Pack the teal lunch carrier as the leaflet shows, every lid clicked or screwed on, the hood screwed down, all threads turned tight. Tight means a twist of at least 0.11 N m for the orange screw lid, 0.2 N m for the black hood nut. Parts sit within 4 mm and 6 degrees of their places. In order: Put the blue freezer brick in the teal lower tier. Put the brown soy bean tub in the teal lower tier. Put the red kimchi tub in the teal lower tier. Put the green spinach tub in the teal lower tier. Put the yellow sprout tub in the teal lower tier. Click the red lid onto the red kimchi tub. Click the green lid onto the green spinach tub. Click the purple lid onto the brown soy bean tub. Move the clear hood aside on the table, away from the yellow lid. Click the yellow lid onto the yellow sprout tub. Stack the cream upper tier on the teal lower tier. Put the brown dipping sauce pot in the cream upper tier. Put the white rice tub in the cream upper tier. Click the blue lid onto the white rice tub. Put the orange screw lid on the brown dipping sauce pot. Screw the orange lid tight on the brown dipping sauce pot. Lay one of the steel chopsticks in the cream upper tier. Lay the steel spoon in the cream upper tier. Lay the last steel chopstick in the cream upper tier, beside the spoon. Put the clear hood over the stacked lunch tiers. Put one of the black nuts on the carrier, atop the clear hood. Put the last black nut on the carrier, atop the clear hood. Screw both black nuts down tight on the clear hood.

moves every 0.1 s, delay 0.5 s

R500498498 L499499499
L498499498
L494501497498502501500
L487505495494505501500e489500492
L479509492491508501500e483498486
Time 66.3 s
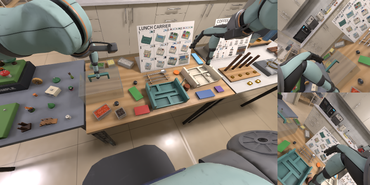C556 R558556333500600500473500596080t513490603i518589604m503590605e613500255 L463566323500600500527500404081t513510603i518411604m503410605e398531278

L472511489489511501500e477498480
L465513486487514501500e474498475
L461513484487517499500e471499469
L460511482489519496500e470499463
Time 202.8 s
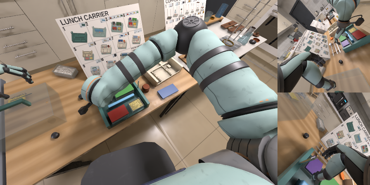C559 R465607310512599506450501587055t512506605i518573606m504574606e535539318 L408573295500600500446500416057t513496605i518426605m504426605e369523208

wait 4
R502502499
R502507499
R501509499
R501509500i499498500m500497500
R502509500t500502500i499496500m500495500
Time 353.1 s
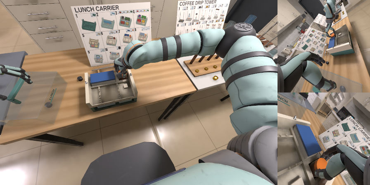C559 R483602338499600501438498578034t512515604i519559606m503564605e571541319 L407574295500600500447500415061t513497604i518424605m503424606e371518207

hold
hold
hold
Rt502525493i499484495m501489497
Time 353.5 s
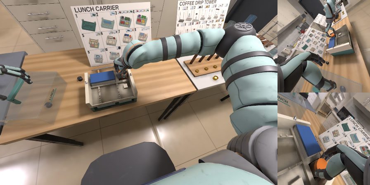C559 R483602338499600501437499578034t511515604i518559605m502563605e571541318 L407573295500600500447500415061t513497604i518424605m503424606e371518207

Rt500504500i500497500m500498500
Rt500499500i500501500m500501500
Rt500499500i500502500m500502500
Rt501500500i500502500m500502500
Rt501499500i500502500m500503500
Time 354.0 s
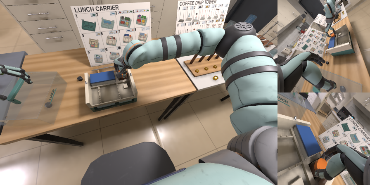C559 R482602338499600501437499578034t511515604i518559605m502564605e571541318 L407573295500600500447500415061t513497604i518424605m503424606e371518207

Rt501494500i500508500m500507500
Rt501494500i499510500m501508500
Rt501496500i499507500m501504500
Rt501499500m501500499
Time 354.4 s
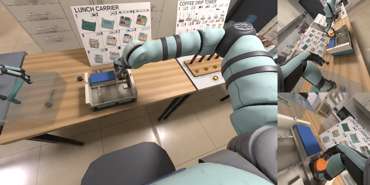C559 R482602338499600501437499578039t510512604i518562606m502565606e571541318 L407573295500600500447500415061t513497604i518424605m503424606e371518207

Rt501501500
Rm500499500
hold
hold
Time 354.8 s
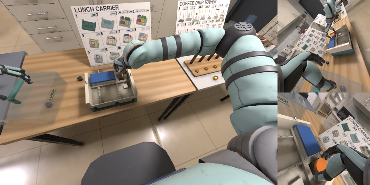C559 R482602338499600501437499578052t512507604i518570606m503572606e571541318 L407573295500600500447500415061t513497604i518424605m503424606e371518207

R501492500500501500500
R499485503500502500500t500503500i500499499m500497500
R489482510500505500500t500509500i500493499m500492500
R477483518499509500500t500512500i500489500m500488500
R467488525500513500500t500512500i500488500m500488500
R461495529500515500500t500510500i500489500m500489500
R462506529500515500500t500503500i500495500m500495500
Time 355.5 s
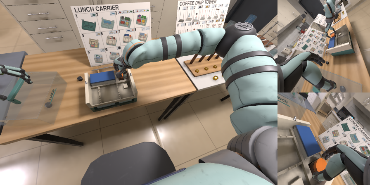C559 R483601338499600501438499578051t513507604i517571606m503571605e571540318 L407574295500600500447500415061t513497604i518424605m503424606e371518207

R466516526501513500500t500503500i500496500m500497500
R478528517501509500500m500498499
R490537508501505501500t501513496i500491497m500494498
R497533503t500501500i500499500m500499500
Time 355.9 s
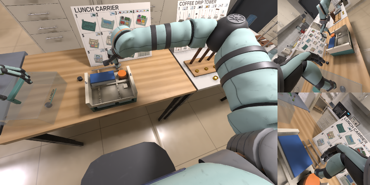C559 R473594346499600500449500586030t513518604i517561605m503560605e559537320 L407573295500600500447500415061t513497604i518424605m503424606e371518207

R501524500t501509497i500494498m500497499e492513498
R502512498501500500500t500496502i500504502m500503501e496506498
R501502498i500503501m500502501
R501499499
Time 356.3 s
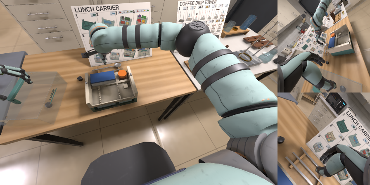C559 R459602357500600498466502594019t513523604i517554605m503554605e540543319 L407574295500600500447500415061t513497604i518424605m503424606e371518207

hold
hold
hold
hold
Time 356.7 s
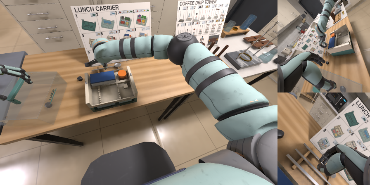C559 R458613358500600499467501595008t513530603i517549604m503551604e536550318 L407574295500600500447500415061t513497604i518424605m503424606e371518207

hold
R502498499
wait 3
R502503499
R502509498
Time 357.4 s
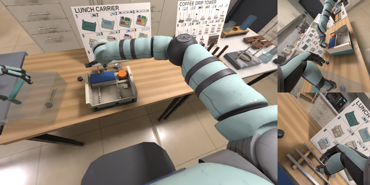C559 R458613358500600500467500595015t513525605i517553605m503553606e536550318 L407574295500600500447500415061t513497604i518424605m503424606e371518207

R502513497
R502514498500501500500t500504500i500497500m500497500
R502512499t500506500i500495500m500494500
R501510499t500506500i500495500
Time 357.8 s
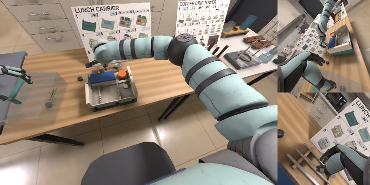C559 R458613358500600500467500595015t513525605i517553605m503553606e537550318 L407574295500600500447500415061t513497604i518424605m503424606e371518207

R501506498t500506500i500495500m500494500
Rt500506500i500495500m500494500
Rt500501500i500494500m500499500
Rt500505498i500497499m501498499
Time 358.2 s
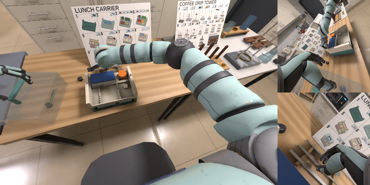C559 R458620358500600500468501595012t513527605i517552605m503552606e536553317 L407574295500600500447500415061t513497604i518424605m503424606e371518207

Rt501510496i500496497m501497497
Rt501514494i500494496m500496497
Rt501513495m500496498
Rt501511496
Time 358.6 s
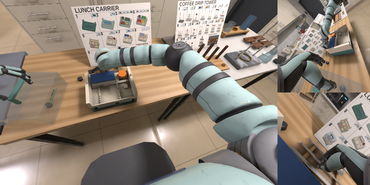C559 R458622358500600500468500595003t513531606i518547606m503547607e536556317 L407574295500600500447500415061t513497604i518424605m503424606e371518207

R501496499
R501489499
R502480499
R502468499
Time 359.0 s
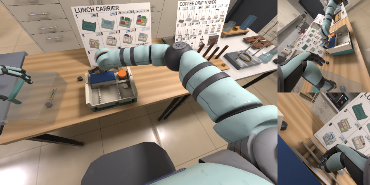C559 R458622358500600500468500595001t513533604i518547605m503547605e536556317 L407574295500600500447500415061t513497604i518424605m503424606e371518207

R501457499e505475503
R502451496e504470503
R504450491
R508456478500501500500
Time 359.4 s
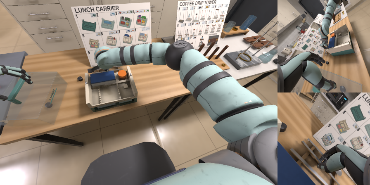C559 R458619358500600500468500595001t513533604i518547605m503547606e536555317 L407574295500600500447500415061t513497604i518424605m503424606e371518207

R512465465
R514478456500501500500
R516490452
R517495450499502499500
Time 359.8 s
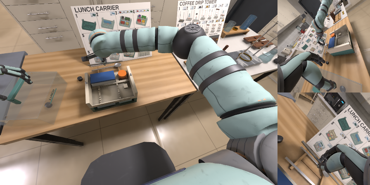C559 R459601356500600500468500595001t513533604i518547605m503547606e539544319 L407574295500600500447500416061t513497604i518424605m503424606e371518207

R517496449
R517496449499502499500
R516498450499502499500
R515505454499502500500
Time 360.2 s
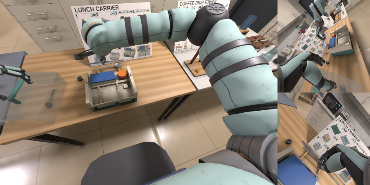C559 R463588341499600501469498595001t513533604i518547605m503547606e545532319 L407574295500600500447500415061t513497604i518424605m503424606e371518207

R513512462
R508517477499501499500
R503518491
R502511497
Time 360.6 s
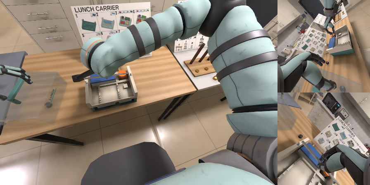C559 R470587319499600501472499596001t514533604i518547605m503547606e547525318 L407574295500600500447500415061t513497604i518424605m503424606e371518207

hold
hold
hold
hold
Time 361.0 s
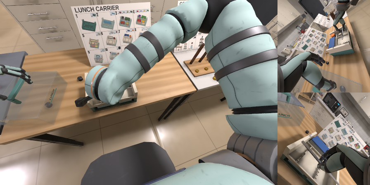C559 R474593306500600501473499596001t514533604i518547605m503547606e542522317 L407574295500600500447500415061t513497604i518424605m503424606e371518208

hold
hold
hold
R501504499500498498500
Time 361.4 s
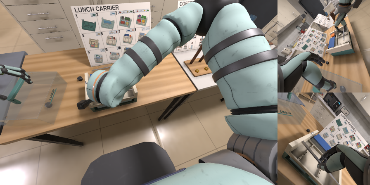C559 R474595305500600501474499596001t514533604i518547605m503547606e541524317 L407574295500600500447500415061t513497604i518424605m503424606e371518207

R500509499500496497500
R500513499501496497500
R501516499
R501516499
R502514499
R502508499
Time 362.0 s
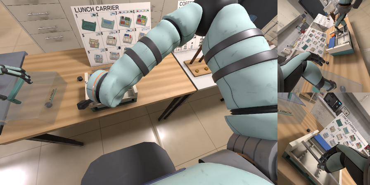C559 R474596305501600500472500596001t514533604i518547605m503547606e541525317 L407574295500600500447500415061t513497604i518424605m503424606e371518207

hold
hold
hold
hold
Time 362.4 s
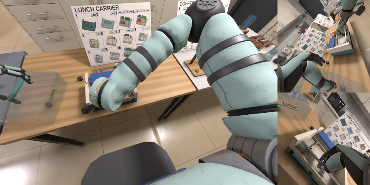C559 R474603305504600501469500595001t514533604i518547605m503547606e539530318 L407574295500600500447500415061t513497604i518424605m503424606e371518207

R501500499
hold
R501500499i499492497m500495497
R501500500
R501501500
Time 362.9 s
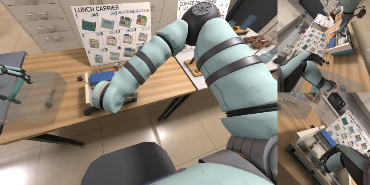C559 R474605305504600501469500595001t514533604i518547605m503547606e539532318 L407574295500600500447500415061t513497604i518424605m503424606e371518207

R501501499
R501501499
R501502499t501508498i499494498m500496499
Rt500502499i500498499m500499499
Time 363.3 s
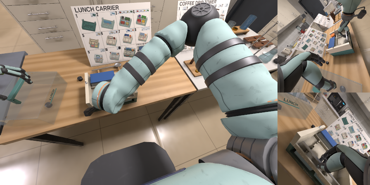C559 R474606305504600501469500595001t514533604i518547605m503546605e538532318 L407574295500600500447500415061t513497604i518424605m503424606e371518207

Rt500499500i500501500m500500499
Rt500498500i500501500m500501500
Rt500497500i500502500m500502500
Rt500496501i500502500m500502500
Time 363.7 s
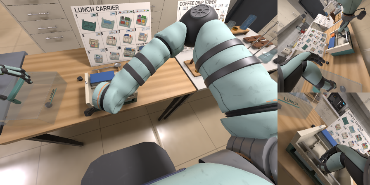C559 R474607306504600501469500595001t513533604i518547605m503547605e538533318 L407574295500600500447500415061t513497604i518424605m503424606e371518207

Rt500494501i500503500m500503500
Rt500493501i500502500
Rt500492501i500501500
Rt501491502
Rt501491502
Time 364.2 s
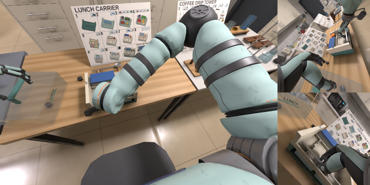C559 R474607306504600501469500595003t513533603i518549605m503549605e538533318 L407574295500600500447500415061t513497604i518424605m503424606e371518208

Rt501490502
Rt501490502
Rt501489502
hold
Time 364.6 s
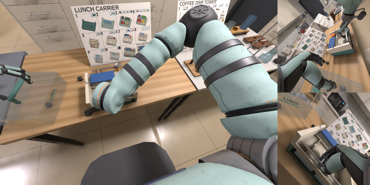C559 R474607306504600501469500595007t513532603i518552605m503551605e538533318 L407574295500600500447500415061t513497604i518424605m503424606e371518207

Rt501488503
hold
R502497497t501488503
R502495497t501487503
R501494498
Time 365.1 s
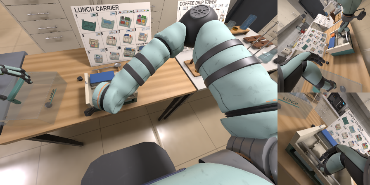C559 R474607306504600501469500595008t513531603i518552605m503551605e538533318 L407574295500600500447500415061t513497604i518424605m503424606e371518207

R501494498t500488502
R501495499t499502499
Rt499507499
Rt499508499
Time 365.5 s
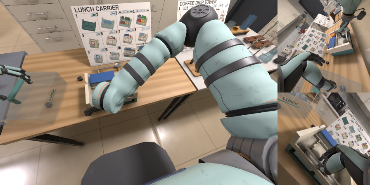C559 R474607306504600501469500595009t514530604i518552605m503551605e538533318 L407574295500600500447500415061t513497604i518424605m503424606e371518207

Rt499505499m501500500
hold
hold
Rt500499500i500502501
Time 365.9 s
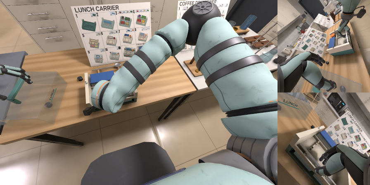C559 R474605305504600501469500595020t514519606i518552605m503551605e539531318 L407573295500600500447500415061t513497604i518424605m503424606e371518207

Rt500491501i499511502m500494495
Rt499478502i497524502m501485479
Rt500469500i497531499m501487467
Rt500471497i495526496m501493469
Ri497514496m501500479
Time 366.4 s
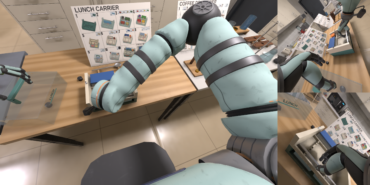C559 R474605305504600501469500595012t513527605i518552605m504552605e539531318 L407574295500600500447500415061t513497604i518424605m503424606e371518207

Rm500500490
Rm500500495
hold
R501498499
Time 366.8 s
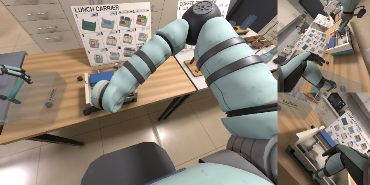C559 R474605305504600501469500595043t512502606i516580607m505537578e539531318 L407574295500600500447500415061t513497604i518424605m503424606e371518207

R501492500
R501483502t500505501i499499500
R498480514t500509500i499494500
R494482530t500513495i500488492
R491489542499500501500t500514489i500489490
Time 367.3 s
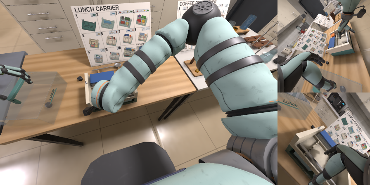C559 R474605305504600501469500595060t512489603i513587605m505537563e539531318 L407574295500600500447500415061t513497604i518424605m503424606e371518207

R490497550t500512488i500490487
R489501553t501511491i501491492
R489502553501499502500t501510496i501490496
R489503552t501509498i501491499
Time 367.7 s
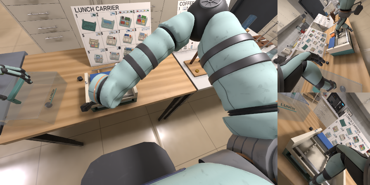C559 R473599308504600501469500595054t513494604i512584605m505537563e541528318 L407574295500600500447500415061t513497604i518424605m503424606e371518207

R490504553501499502500t501510499i501492500
R491505553
R491507552501499502500t500504500
R493516545501499502500t499495500i500497499m500500499
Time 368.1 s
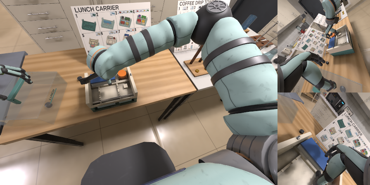C559 R469597329504600500469501595029t513511592i513568593m505537563e546532319 L407574295500600500447500415061t513497604i518424605m503424606e371518207

R495527534501499502500t499496500i500497500m501500500
R497529521t500501500i500498500m501500500
R499525508m500500501e489516496
R500515500t501504500
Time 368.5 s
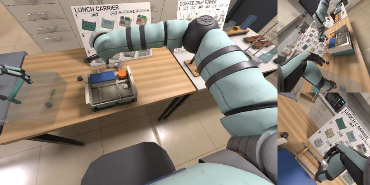C559 R464600353502600499468501595013t514522590i514558592m505537562e544540319 L407574295500600500447500415061t513497604i518424605m503424606e371518207

R501504498501500501500t500501499i500497499m499500500
R501500498t500499500i500499500
Rt501500500
Rt501501500i500501500
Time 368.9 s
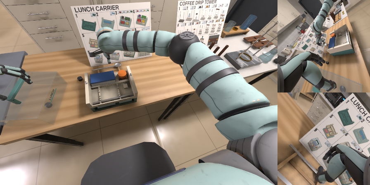C559 R462610369501600499467501594013t513520591i514555592m506537562e537550318 L407574295500600500447500415061t513497604i518424605m503424606e371518207

Ri500501500
R501498499t500501500
hold
hold
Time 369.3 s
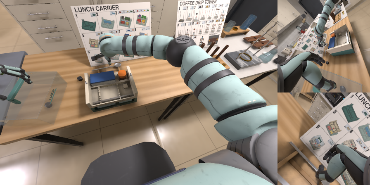C559 R461614370500600500467500594010t514523590i515554591m505537562e536551317 L407573295500600500447500415061t513497604i518424605m503424606e371518207

R502502499
R503508499500501500500
R504513499
R504515499500501500500t500501500i500499500
R503514499t500505500i500495500
R502512499
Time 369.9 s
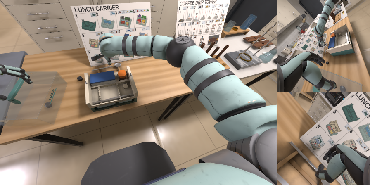C559 R461614370500600500467500594009t515524590i515555591m505537562e536551317 L407573295500600500447500415061t513497604i518424605m503424606e371518207

R501507499i501495500
R501502498i501495500
Ri501495500
Rt500502500i500495500
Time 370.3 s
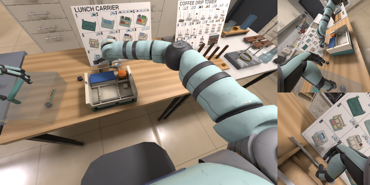C559 R462621370500600499468501595008t515524590i515554591m505537562e535555317 L407573295500600500447500415061t513497604i518424605m503424606e371518207

Rt500503500i500495500
Rt500499500i500499500
Rt500503498i501496497m500500499
Rm500500498
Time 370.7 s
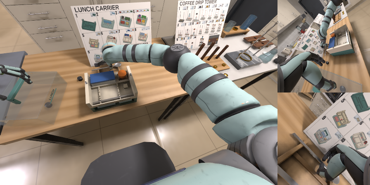C559 R462624369500600500468500595001t515529590i516548592m505536562e535557316 L407573295500600500447500415061t513497604i518424605m503424606e371518207

Rt501505498i501495498
R501495499t501506498i501495498m500500498
R501490499t501507497i501494497m500500497
R502487499i501494496
R502485499t501508496i501493496m500500498
R501485499
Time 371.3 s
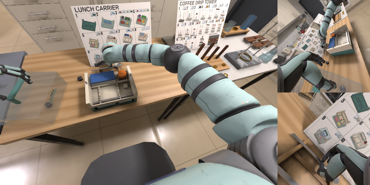C559 R462624369500600500468500595000t515529591i516545592m505536561e535557316 L407573295500600500447500415061t513497604i518424605m503424606e371518207

R501486499t501509495i501492495m500500498
R501490499
Rt501511494i501491494m500500498
hold
